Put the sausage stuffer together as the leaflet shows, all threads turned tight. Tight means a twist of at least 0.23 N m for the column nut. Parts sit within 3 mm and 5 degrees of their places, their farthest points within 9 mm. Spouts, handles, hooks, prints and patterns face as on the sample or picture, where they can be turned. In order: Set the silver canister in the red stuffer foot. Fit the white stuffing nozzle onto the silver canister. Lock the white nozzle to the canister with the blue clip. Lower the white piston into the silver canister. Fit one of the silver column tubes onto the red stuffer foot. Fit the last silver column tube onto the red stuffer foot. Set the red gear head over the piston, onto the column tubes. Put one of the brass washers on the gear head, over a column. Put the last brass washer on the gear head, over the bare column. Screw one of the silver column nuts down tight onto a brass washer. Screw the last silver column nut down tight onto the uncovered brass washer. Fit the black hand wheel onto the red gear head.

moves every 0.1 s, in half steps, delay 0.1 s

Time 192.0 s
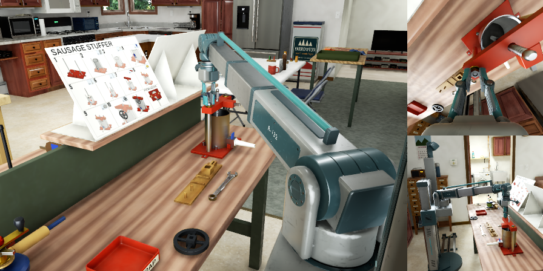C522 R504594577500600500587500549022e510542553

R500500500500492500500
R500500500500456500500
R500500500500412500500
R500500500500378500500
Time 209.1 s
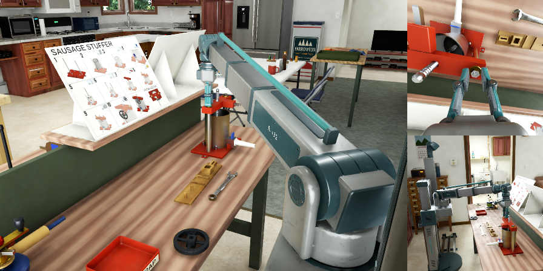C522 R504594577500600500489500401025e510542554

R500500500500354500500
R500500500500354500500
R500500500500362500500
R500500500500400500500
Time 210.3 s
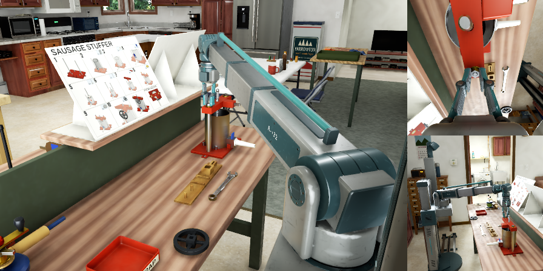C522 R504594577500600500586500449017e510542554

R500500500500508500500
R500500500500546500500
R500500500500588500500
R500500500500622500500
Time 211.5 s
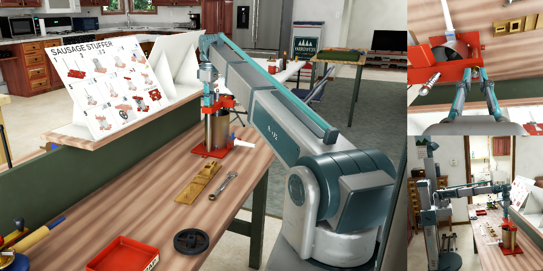C522 R504594577500600500441500419016e510542553

R500500500500644500500
R500500500500644500500
R500500500500644500500
R500500500500646500500
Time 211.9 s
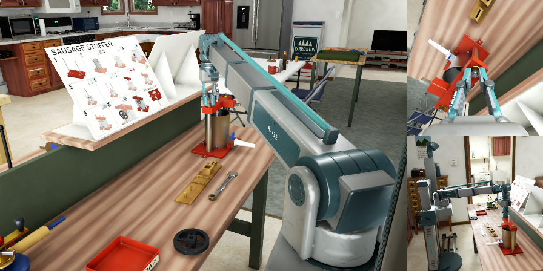C522 R504594577500600500401500487016e510542553

R500500500500646500500
R500500500500646500500
R500500500500644500500
R500500500500644500500
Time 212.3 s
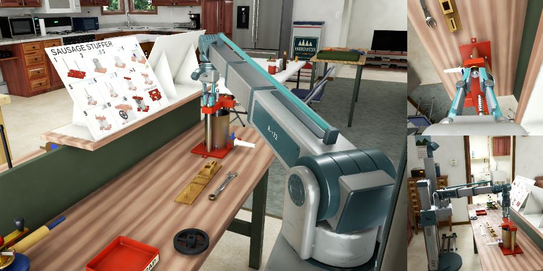C522 R504595577500600500422500563016e510542553

R500500500500644500500
R500500500500646500500
R500500500500646500500
R500500500500646500500
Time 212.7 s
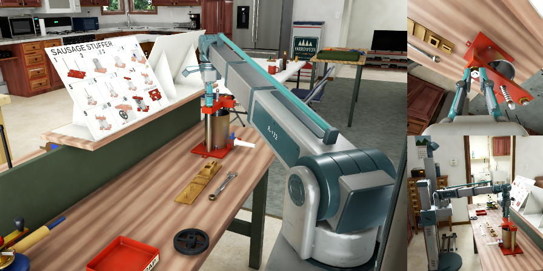C522 R504595577500600500491500600016e510542553

R500500500500644500500
R500500500500644500500
R500500500500638500500
R500500500500470500500
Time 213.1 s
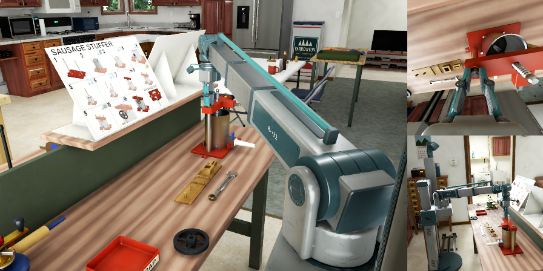C522 R504595577500600500564500577019e510542553

hold
hold
hold
hold
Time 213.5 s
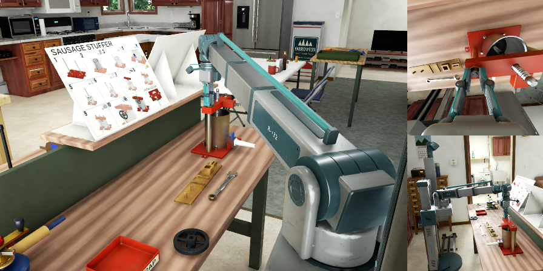C522 R504595577500600500548500588017e510542553

R500500500500514500500
R500500500500534500500
R500500500500534500500
hold
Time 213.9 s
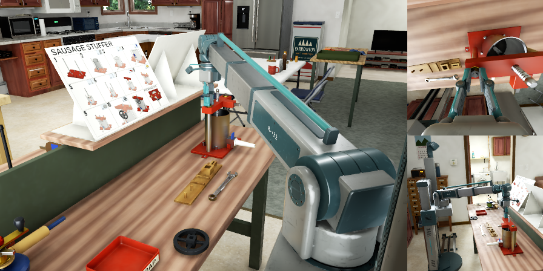C522 R504595577500600500553500585017e510542553

hold
hold
hold
R500500500500504500510
hold
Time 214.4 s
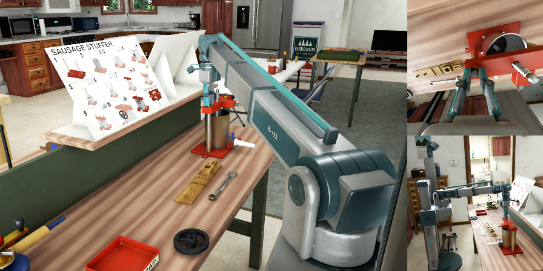C522 R504595577500600500558500582017e510542553

hold
hold
hold
hold
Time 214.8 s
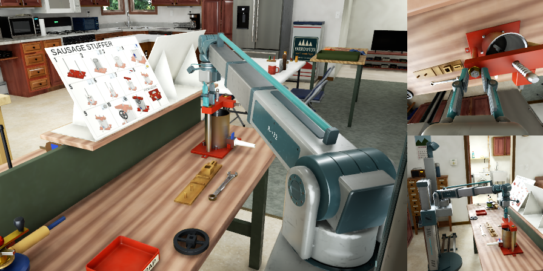C522 R504595577500600500559500581027e510542553

R500484500
R505466497
R529452486
R555450474
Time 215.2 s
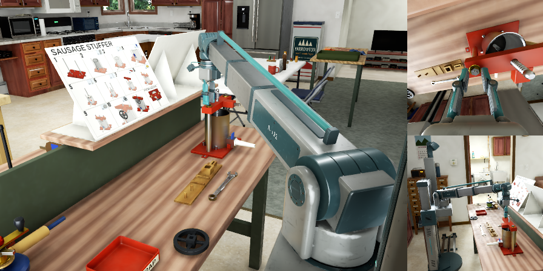C522 R504592577500600500559500581027e510541553

R565462468
R560478471
R537492481
hold
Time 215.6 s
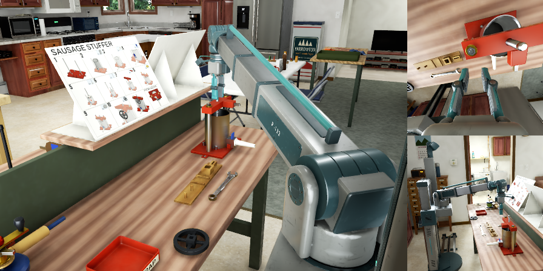C522 R513586572500600500559500581027e518535549

R508500497
hold
hold
R500500500
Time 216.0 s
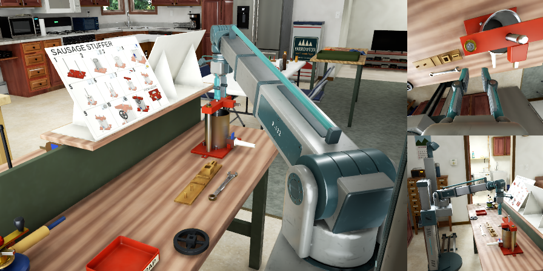C522 R515586572500600500559500581027e520535548

B500503500
B500511500
B500524500
B501538500
B501549500
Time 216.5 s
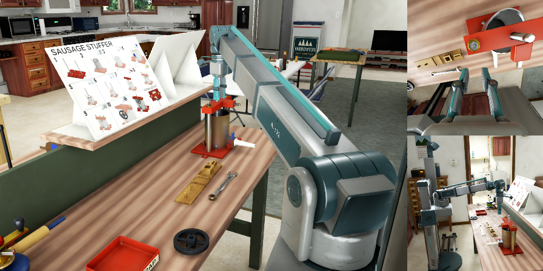C522 R513586568500600500559500581027e518535544

B500557500
B501563499
B502567499
B501568500
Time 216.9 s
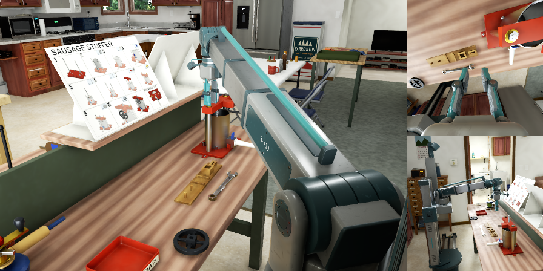C522 R504586548500600500559500581027e509535524

B500565500
B500560500
B501552499
B501542500
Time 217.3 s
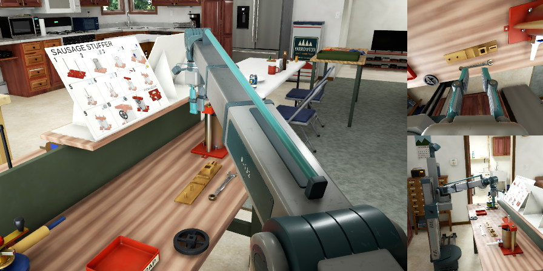C522 R491586523500600500559500580027e497535500

B500531500
B500518500
hold
hold
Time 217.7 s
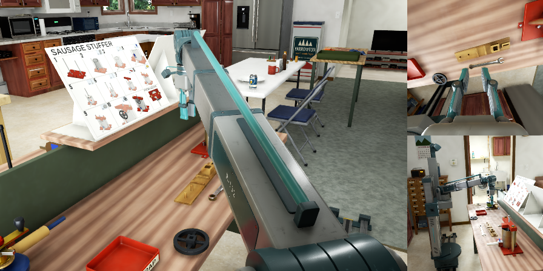C522 R485585511500600500559500580027e490535487

hold
hold
hold
hold
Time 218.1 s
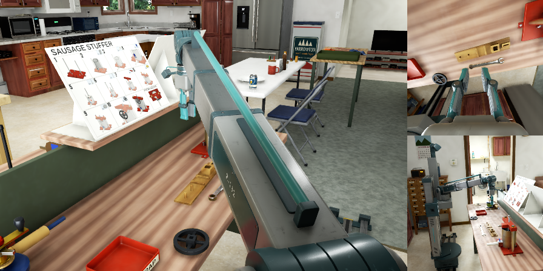C522 R485586511500600500559500580027e491535488

hold
hold
R500506486500498500500
R501514468
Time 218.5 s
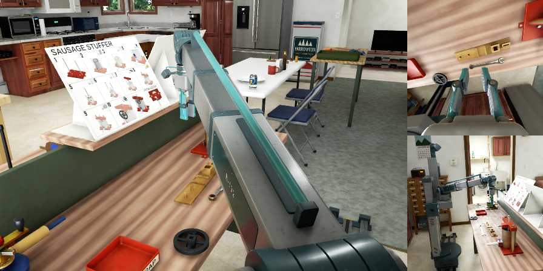C522 R485586511500600500559500580027e491535487

R502528437500494500500
R504540410500490500503
R507550389500486500500
R506554377500484500504
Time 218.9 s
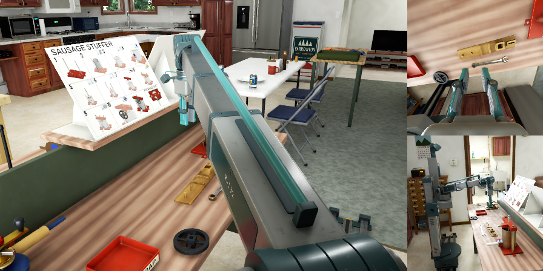C522 R486589503500600500557500582027e491538479

R506558372500484500500
R507558371500486500500
R508560373500486500500
R511560374500486500503
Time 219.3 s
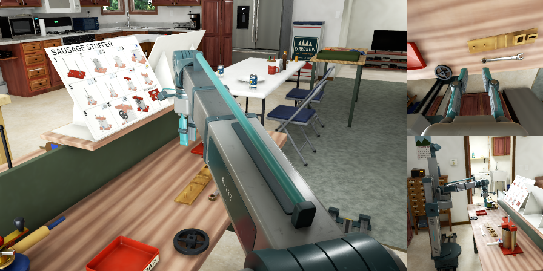C522 R486598483500600500550500587031e492547459

R510560375500486500500
R508560373497486499500
R508560373498486501500
R510562375498486501503
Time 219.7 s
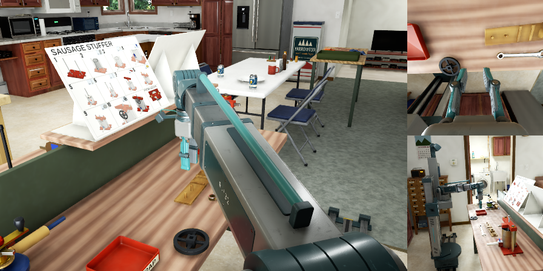C522 R488608463500600501543499590034e495555439

R511566376500484500500
R508568380500482500500
R503578394500478500500
R501584413500476500500
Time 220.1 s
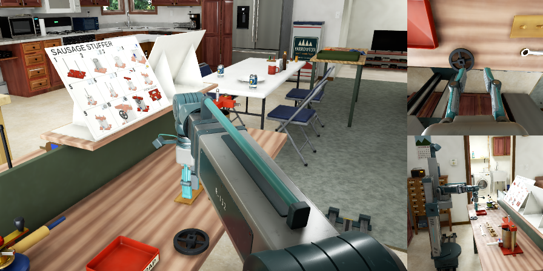C522 R489619443500600500535500594037e497565419

R499578443499480498500
R499562472
R499538491
hold
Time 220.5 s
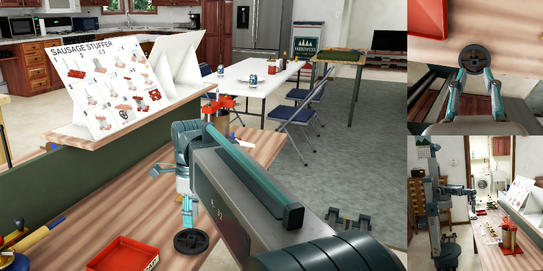C522 R489631431501600500524500597037e497575408

hold
hold
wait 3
R500514500
R500528500499498503500
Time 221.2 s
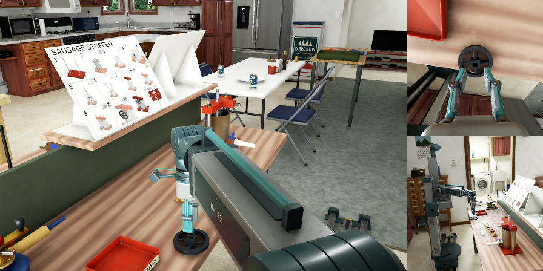C522 R489634431501600500524500597037e497577408

R500546500
R500554500
R500552500
R500540500
